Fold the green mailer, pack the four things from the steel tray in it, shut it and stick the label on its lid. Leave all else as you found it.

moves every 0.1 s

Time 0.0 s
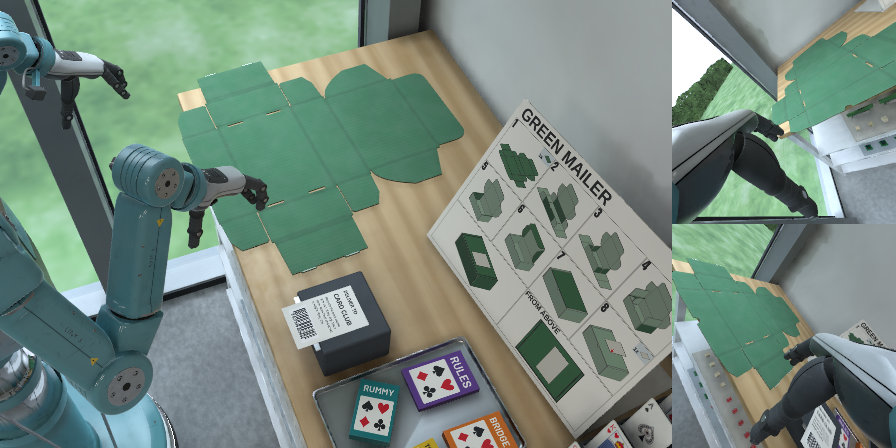C552 R457730434500600500574500567096t515488623i521606624m504606625e422736373 L393736503500600500426500432096t515512623i521394624m504394625e325738473

hold
R500500502
R499499508501499500500e504499503
R498497519503497500500e510497506
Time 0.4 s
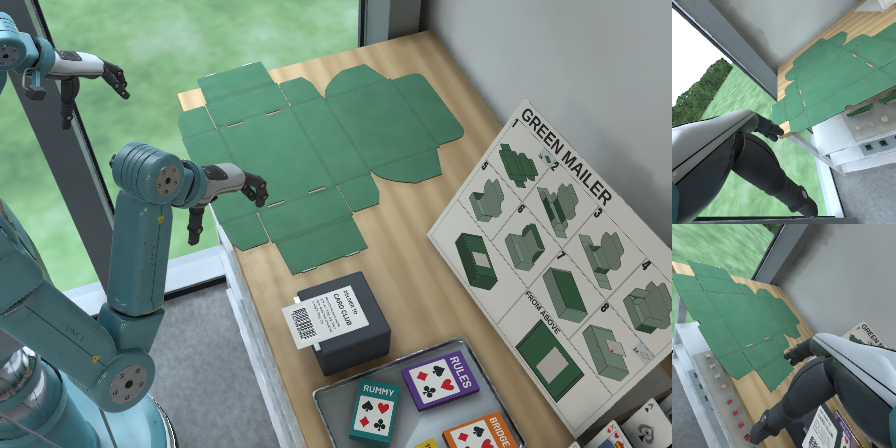C552 R457730436500600501573499568096t515488623i521606624m504606625e423736374 L393737503500600500426500432096t515512623i521394624m504394625e325738473

R496495531504495500500e517494510
R493494541505493500500e522491514
R489494547505492500500e526487516
R485496551504491501500e530484518
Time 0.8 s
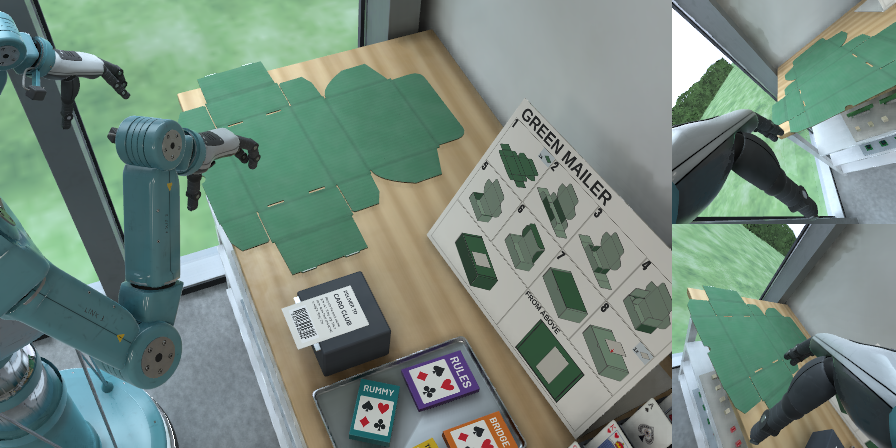C552 R454728451500600506567496574096t515488623i521606624m504606625e432732380 L393736503500600500426500432096t515512623i521394624m504394625e325738473

R483499551503492501500e533480518
R483504548502493501500e533477517
R486509542501495501500e533474516
R491514534499497501500e531472514
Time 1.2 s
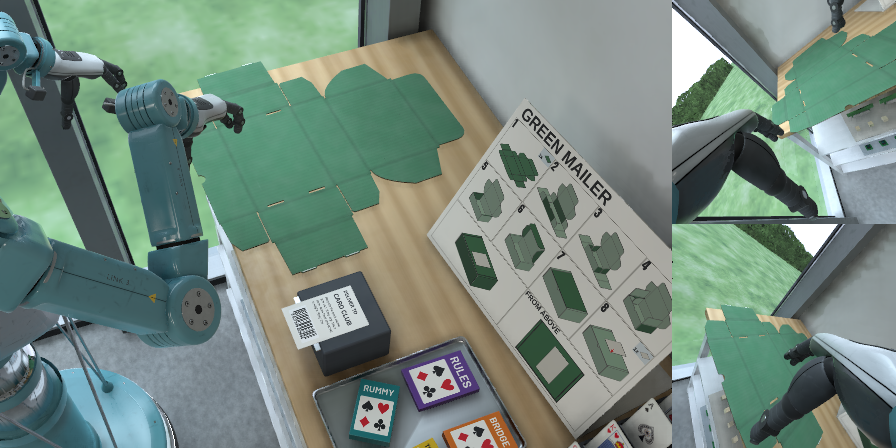C552 R447730473498600507559495581096t515488623i521606624m504606625e446722388 L393737503500600500426500432096t515512623i521394624m504394625e325738473

R497517526497500500500e529471512
R503519519497502500500e526471509
R509519513497504500500e522473506
R513517508497504500500e518476504
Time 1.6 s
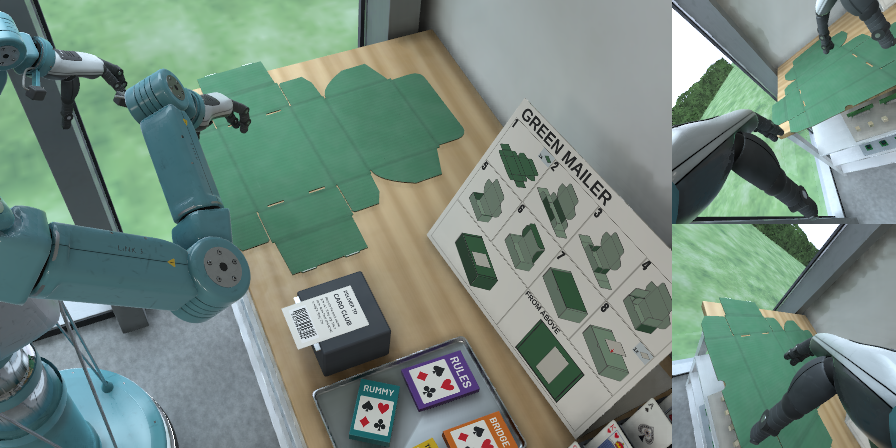C552 R449738481499600502562499579096t515488623i521606624m504606625e457710393 L393736503500600500426500432096t515512623i521394624m504394625e325738473

R513513504498504499500e514481503
R511509501499504499500e509487501
R507505500e505492500
hold
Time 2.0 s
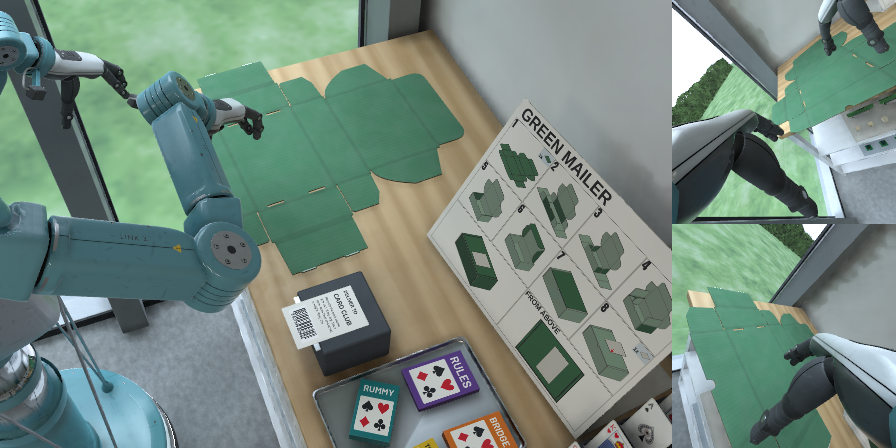C552 R453741481500600500565500576096t515488623i521606624m504606625e461704393 L393736503500600500426500432096t515512623i521394624m504394625e325738473

R500500500500500500500
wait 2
Rt501500500i500501500
Rt520512503i501507497m500504500
Rt550542495i502517492m500514497
Rt559572477i504532479m500534488
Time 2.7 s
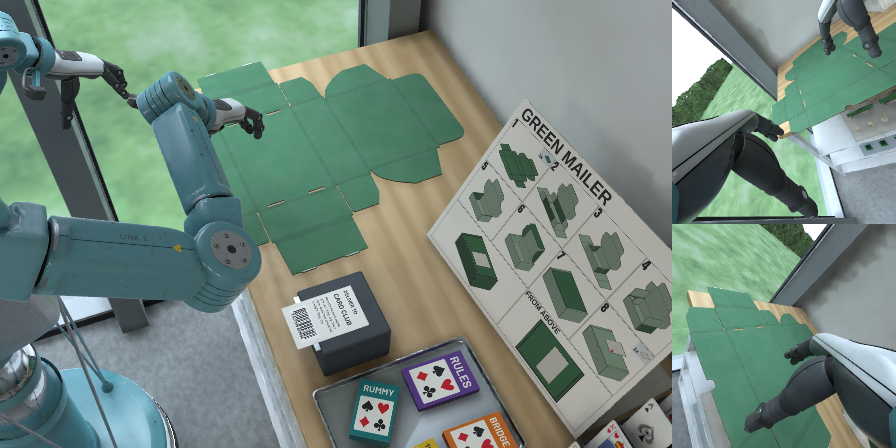C552 R453741481500600500565500576096t535499625i522610622m504611625e461704393 L393736503500600500426500432096t515512623i521394624m504394625e325738473

Rt537590458i505531477m500535485
Rt497581454m500530482
Rt479552469i502510490
Rm500509491
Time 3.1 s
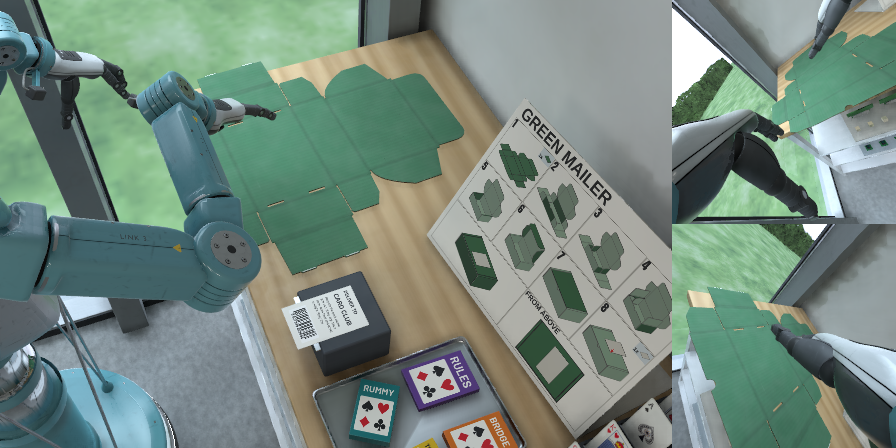C552 R453741481500600500565500576039t572589583i526637604m504647609e461704393 L393736503500600500426500432096t515512623i521394624m504394625e325738473

Rt492507496i500504495
Rt495503499 B500499499
B500490495
B500475489
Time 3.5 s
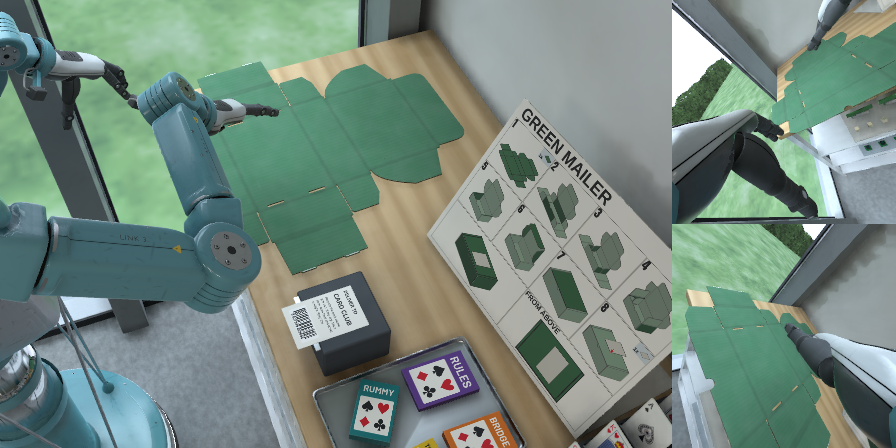C552 R454741480500600500566500575028t557603575i526639602m504653602e462704392 L394737502500600500426500433096t515512623i521394624m504394625e327738472

Ri500501498 B500460483
R503501497t501500500i501504495 B500450479
B500448477
Ri501505494 B500452479
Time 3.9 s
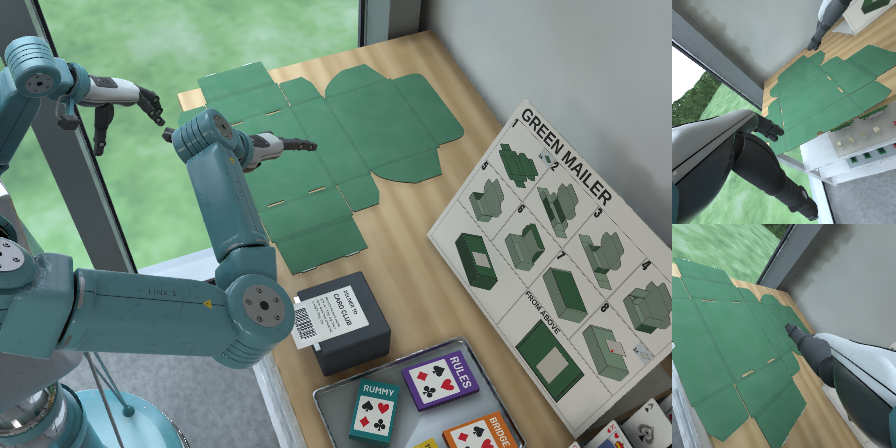C552 R472741458500600500570500571028t557603574i526639602m504653602e474704370 L414736484500600500422500437096t515512623i521394624m504394625e344738458

Rt497501500 B500463483
B500478490
Rt499500500
hold
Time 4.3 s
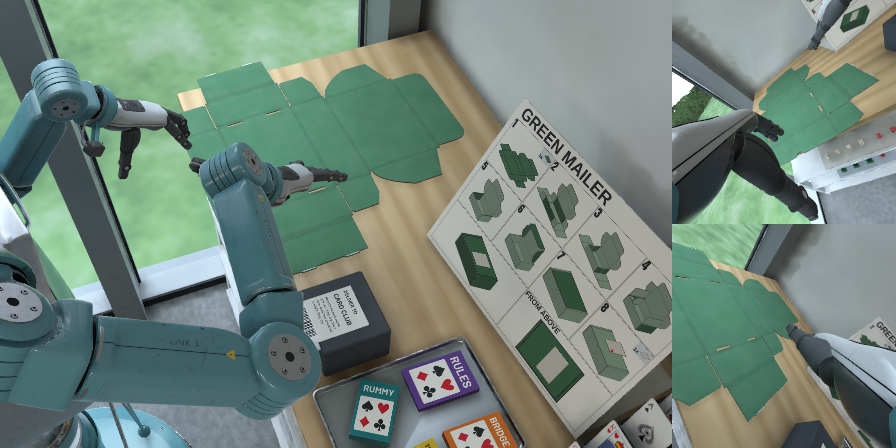C552 R481741445500600501572500569028t554604574i526640601m504653602e480704357 L424736473500600500420500440096t515512623i521394624m504394625e353738450

hold
hold
hold
hold
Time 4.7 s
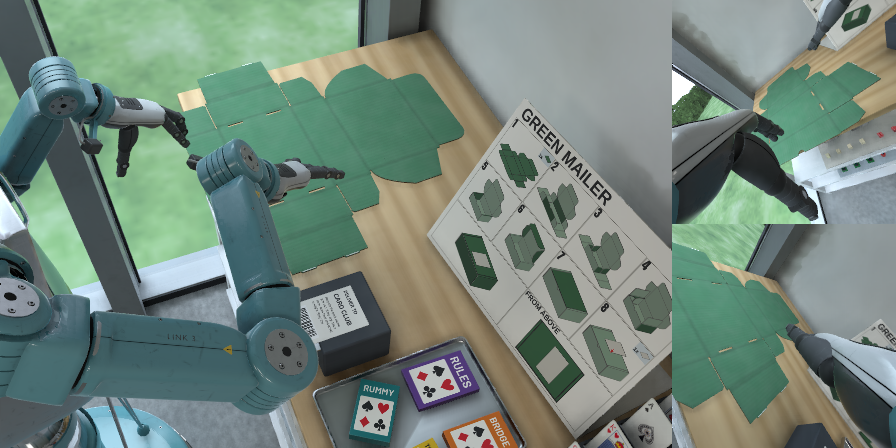C552 R480741446500600500572500569028t556604574i527640601m504653602e479704358 L423736474500600500420500440096t515512623i521394624m504394625e352738451

hold
hold
L504502503501501500500
L510505509502503501500e502498513
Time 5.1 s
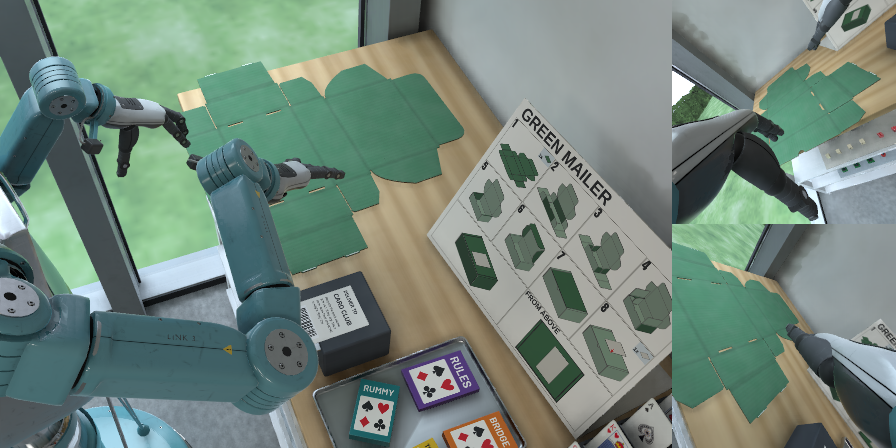C552 R480741446500600500572500569028t556604574i527640601m504653602e480704358 L423737474500600500420500441096t515512623i521394624m504394625e352738451

L517509516502505502500e504496524
L523512524503506502500e506493532
L527514534503506502500e506490539
L527515543502505502500e506485545
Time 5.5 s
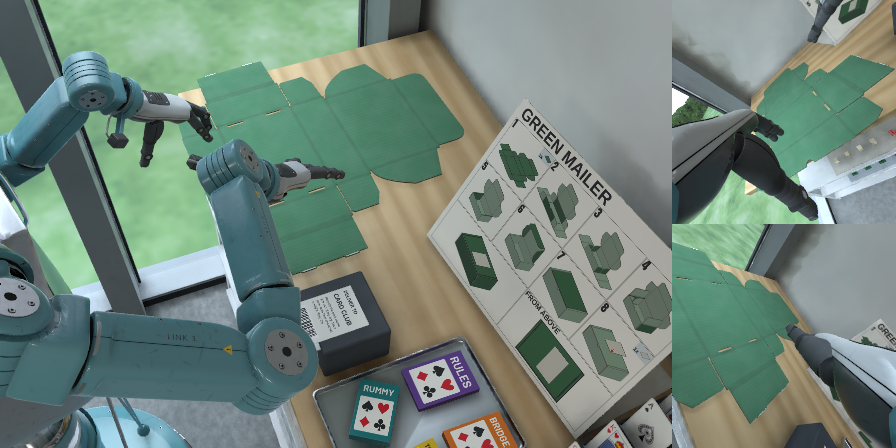C552 R480741446500600500572500569028t556604574i527640601m504653602e480704358 L432742484497600505415500447096t515512623i521394624m504394625e355736464

L524513553501503502500e505480548
L519510561e503476548
L514504567499498500500e501473546
L508499569498495498500e500471542
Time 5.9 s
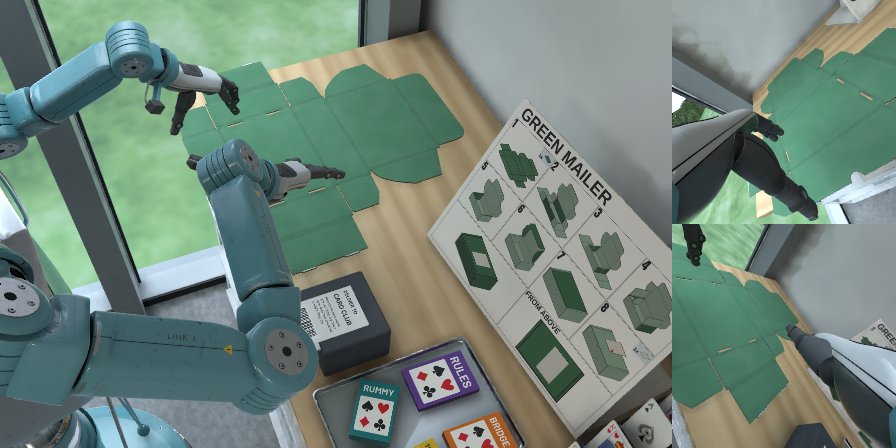C552 R480741446500600500572500569028t556604574i527640601m504653602e480704358 L440746505494600505414497449096t515512623i521394624m504394625e357726484

L502493566498493497500e498472536
L498490558498492496500e496475529
L497489546498493495500e496480522
L496492532499495496500e496487514
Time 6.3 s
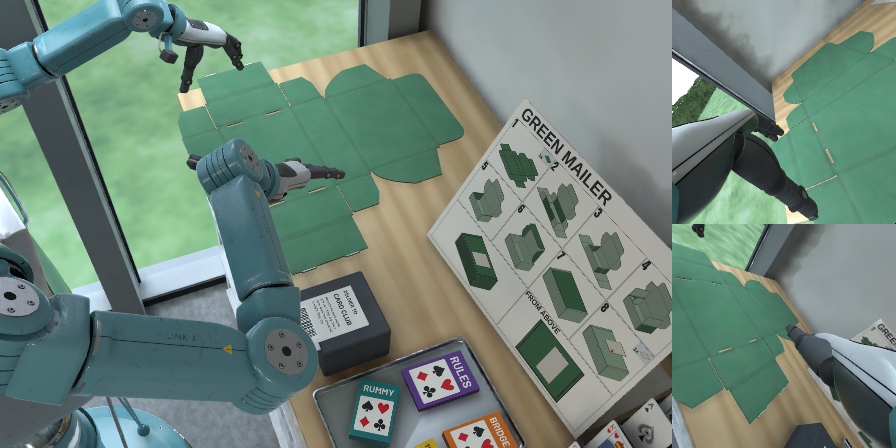C552 R480741446500600500572500569028t556604574i527640601m504653602e480704358 L441742533498600500420499440096t515512623i521394624m504394625e357715497

L497496517500497498500e498494507
L499498506
hold
L500500499500500500500
hold
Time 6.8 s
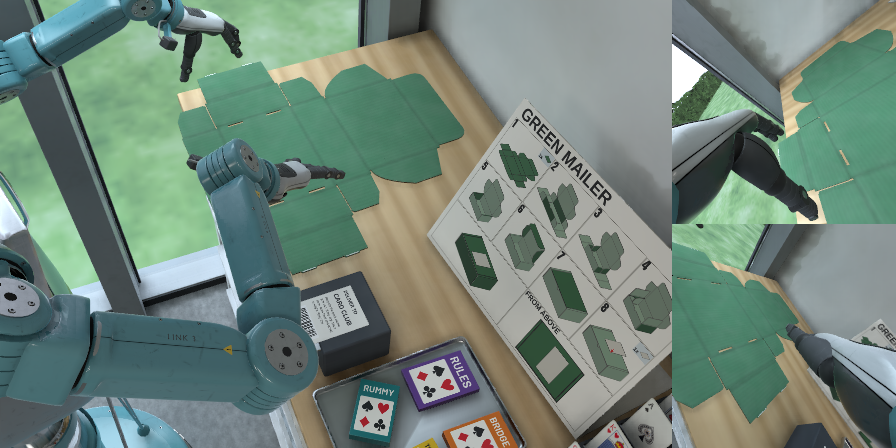C552 R480741446500600500572500569028t556604574i527640601m504653602e480704358 L440741538500600500422500438096t515512623i521394624m504394625e356713498

Lt503498501i500498499
Lt530479502i501490496m500493499
Ri500503496 Lt556449491i503474485m500482496
Lt557421471i505466477m500468489
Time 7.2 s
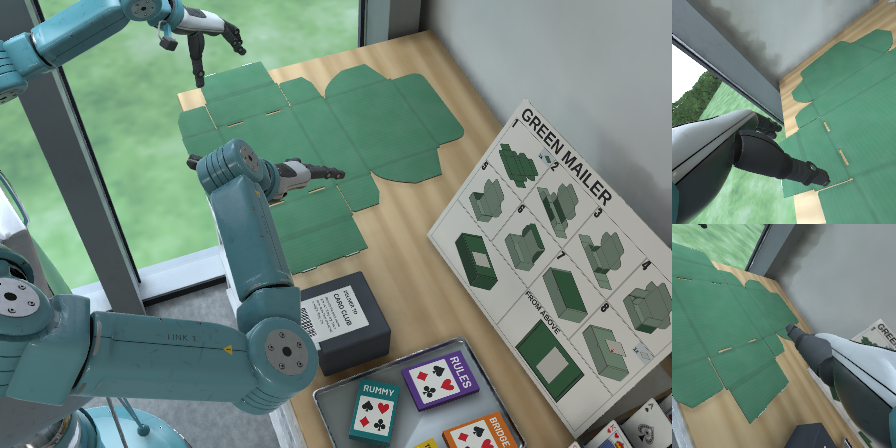C552 R480741446500600500572500569028t556604574i526641601m504653602e480704358 L440741538500600500422500438088t557484622i523379617m504382623e356713498

Lt523409454i505471477m500462480
Lt491428459m500475485
hold
Lt483483491i500497496m500494493
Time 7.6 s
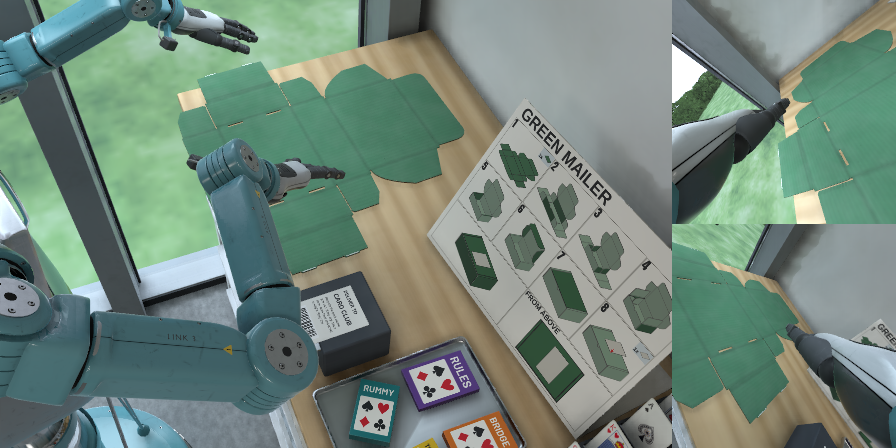C552 R480741446500600500572500569028t556604574i526641601m504653602e480704358 L440741538500600500422500438031t563401577i527359600m504351607e356713498

Lt490493497i500497496
R500502500e496509500 L500502500
R500509500e487529502 L500509500e502511498
R500518500e480546504 L500517500e503521497
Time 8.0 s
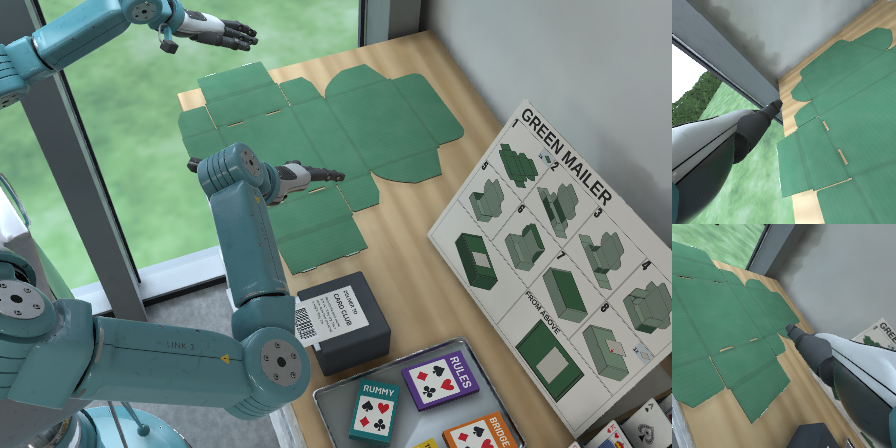C552 R480744446500600500572500569029t556604574i526641601m504653602e477709358 L440744537500600500422500438028t556396575i526359600m504347602e356715498

R500521500e478551506 L500521500e503526498
R500518500e478546507 L500517501e503523499
R500510500e477535507 L500509500e503515499
Re482520506 L500502500
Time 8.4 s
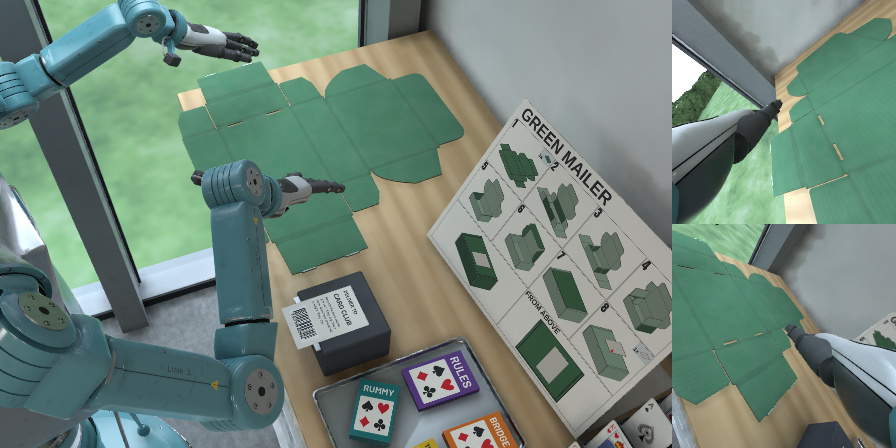C552 R481750446500600500572500569029t556604574i526641601m504653602e468728361 L440750538500600500422500438028t556396574i526359600m504347602e357725497

hold
hold
hold
hold
R510515504 L511515504
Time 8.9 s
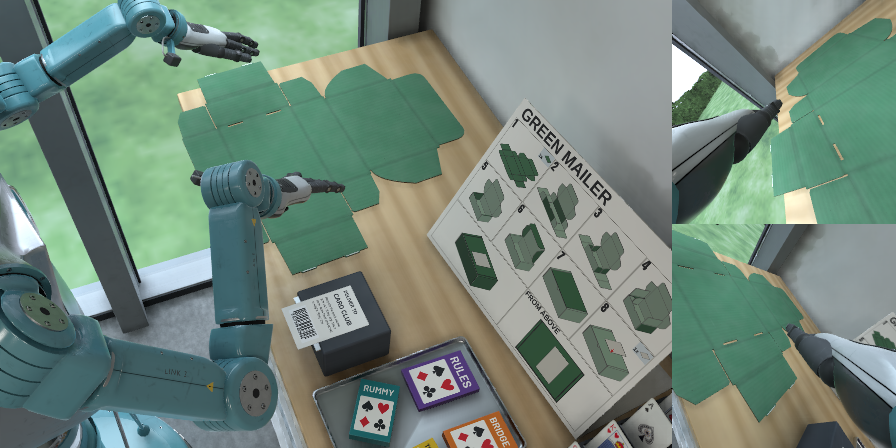C552 R480750446500600500572500569029t556604574i526641601m504653602e466730362 L440750538500600500422500438028t556396574i526359600m504347602e358725497

R521530508 L522530509
R525537510 L527536510
R521534509500500500500 L524534509
R514529506 L516529507
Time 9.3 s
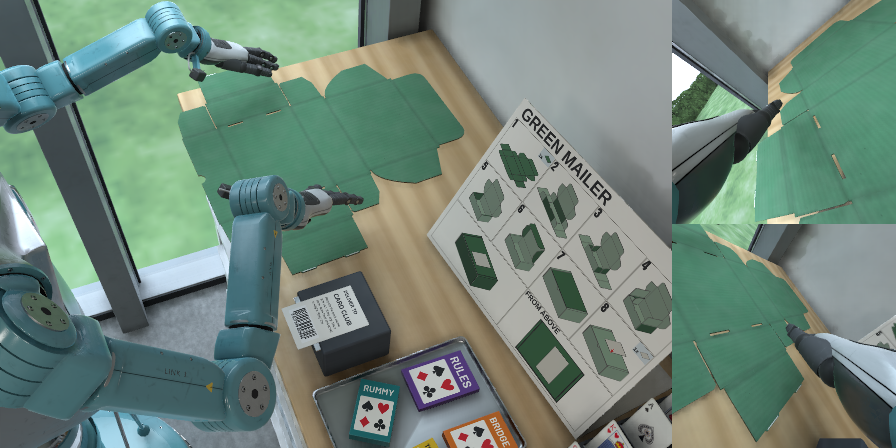C552 R489763450500600499572501569029t556604574i526641600m504653602e465730362 L450763541499600499422499438028t556396575i526359600m504347602e367724495

R508526504 L509526504
R503523502 L504523501
R500519500 L501519500
R499511499 L499511500
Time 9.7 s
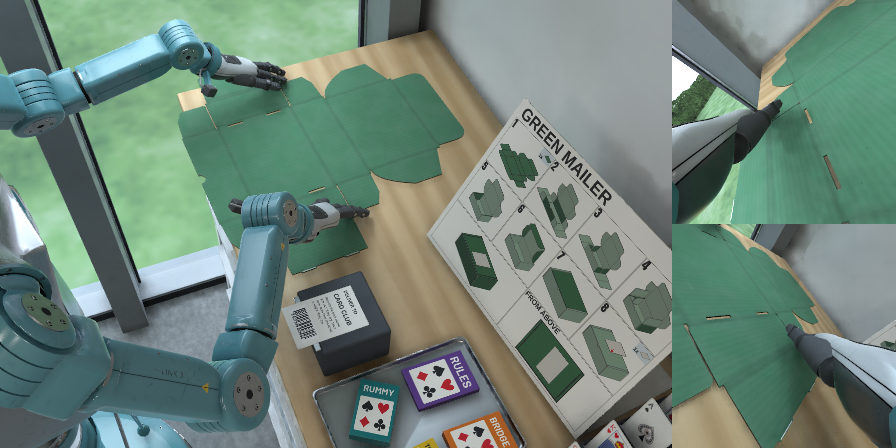C552 R491773451500600500572500569029t556604574i526641600m504653602e463732362 L453773542500600500422500438028t556396575i526359600m504347602e370725493

L499504500
hold
Ri501502496
R499501500 L499501499i501498496
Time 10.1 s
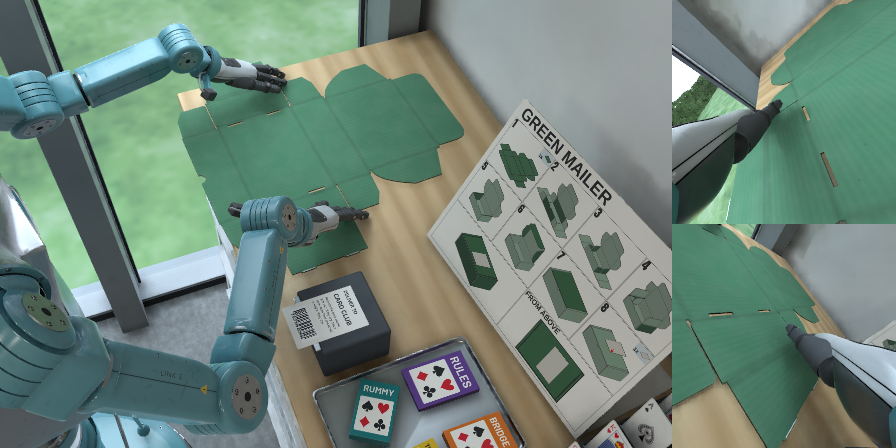C552 R491774451500600500572500569029t556604574i526642600m504654602e462732361 L452774542500600500422500438029t556396575i526358599m504347601e370725492

R492501501i501503496m501500500 L497501495i501498496
R484501502i501503495 L494502492i501498496
R476500500498501502500i501502495 L491501491499500501500i501498496m501501502
R471498496497503503500 L488500492498501502500i500498495
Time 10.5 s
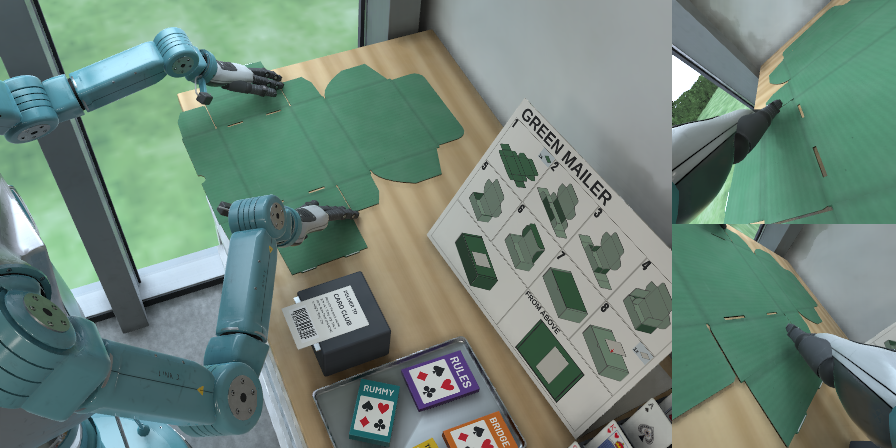C552 R485774451500600499573501568031t556604574i527644597m504655601e460734362 L450774540500600500422500438029t556396574i527357598m504346601e366727492

R468496494497504504500 L483498494497503503500
R468496494496504504500i500501500m501498502 L479496496497505505500m500501502
R468496494496504504500i499498504 L478495497496505505500i500499500
R468496494496503504500i499498503m502497503e490504504 L478496498496505505500i500502504
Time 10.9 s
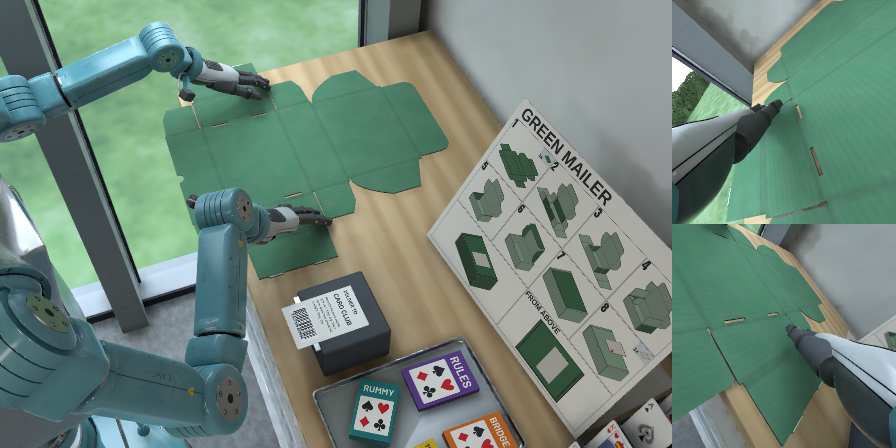C552 R472772448494600495577507563031t556604574i527645595m503654601e455737363 L442772538495600497419494442031t556396574i527355594m504345600e360728493

R468496493496503504500i500499501e491504504 L478495498496505505500i500502504m501501501
R470496494497503504500i500501499 L479496497497505505500i500501502
R481498497498502503500 L487498498
R493500499 L495499500499501502500m502502502
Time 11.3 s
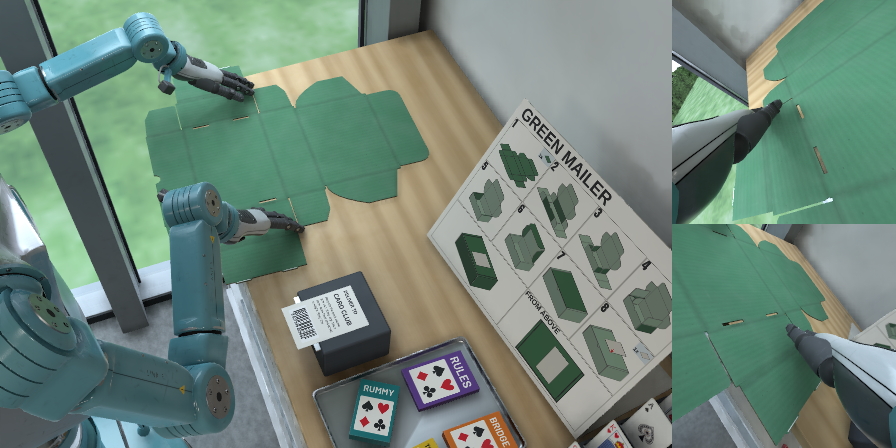C552 R460770446490599492579513559030t556604574i527644596m504653602e451739364 L433771537489599494416487448031t556396574i527356597m504345600e354727495

R499501500499500501500m502498502 Lm502503503
Rm502498503 Lm502503504
Lm501504504
R500500501e514493500
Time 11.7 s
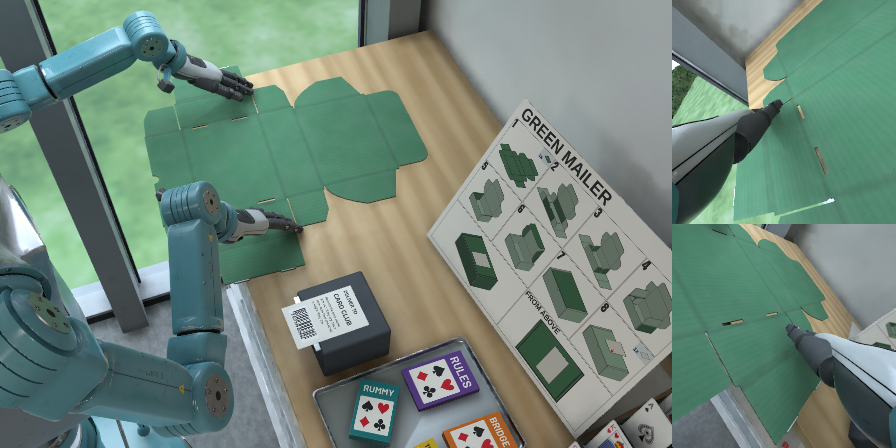C552 R460770445489599492580513559030t556604574i527644597m504654602e451739364 L433770537488599493416487448030t556396574i527356597m504345600e354727496

Re526485500
Rm502498502e530481500 Lm502503504
R500501500e529480501 Lm502504505
Re527480502
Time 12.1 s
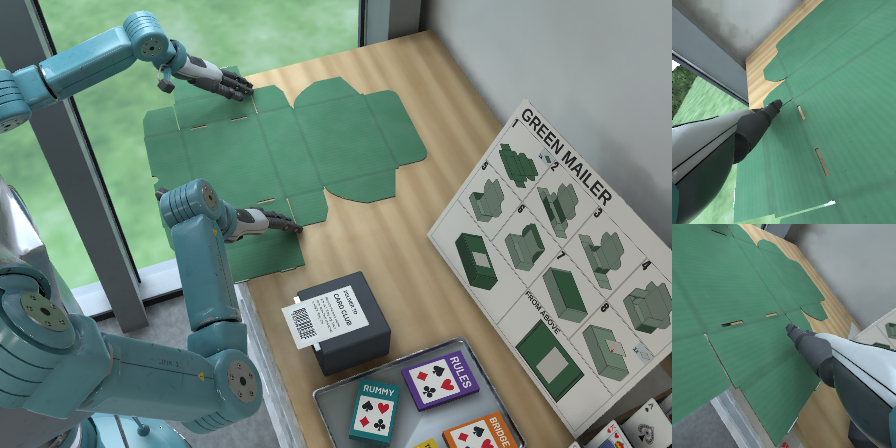C552 R460770446490599492580513559030t556604574i527644597m504653602e462732364 L433770537488599493416487448030t556396574i527356597m504346601e354727496

Lm502504504
hold
hold
R500501500
R502499500500499500500 L499499498499501500500
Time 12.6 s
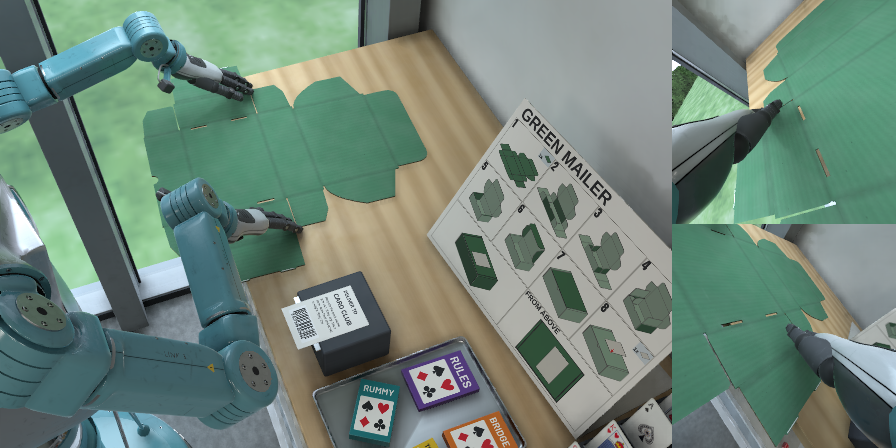C552 R460770446489599492580513559030t556604574i527644597m504653602e466729365 L433770537489599494416487447030t556396574i527356597m504347602e354727496

R507491499501498498500 L495489492501505497500
R513483499503498497500e512491495 L489481484502509495500
R518481498504497496500m500501499 L480485477502511495500m500499500
R519485497503496496500m499501498 L473495471501512495500m499497497
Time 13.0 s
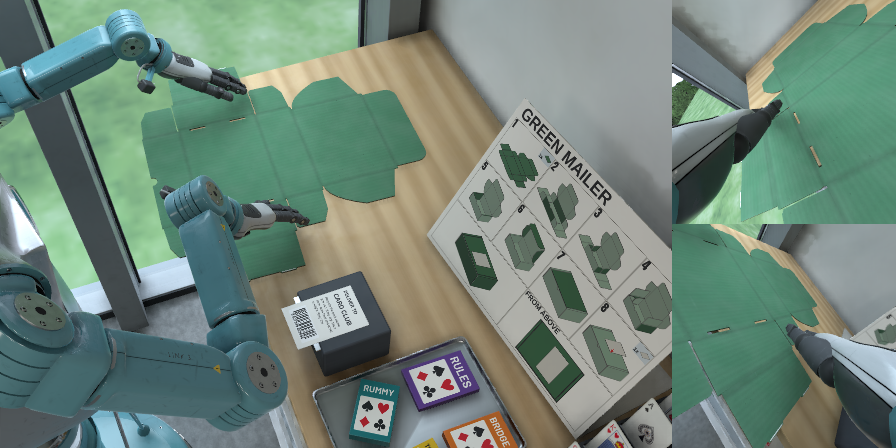C552 R465765445494600496578508562029t556604574i527644597m506652604e470726362 L429765531494600497410493457028t556396574i527356597m506349605e345728495

R521489495503493496500 L470501468501513495500
R523492494503490497500m499501499 L469503467501513495500m499499498
R525495493503489498500 L470504466501512495500
R526497493502490498500 L471504467501512496500
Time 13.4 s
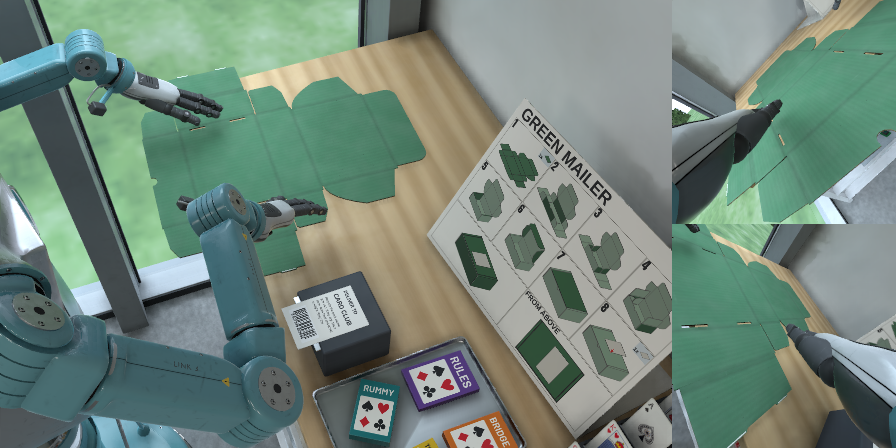C552 R475761443499600499570501572030t556604574i527644597m505654602e475722354 L416766517502600500403501474030t556396574i527356597m505347602e324728490

R526497494502490498500 L471504468501513496500
R525498494503489498500 L472504468501513495500
R525499494503489499500 L473506468500512495500
R525500495502490499500 L474509469500512496500
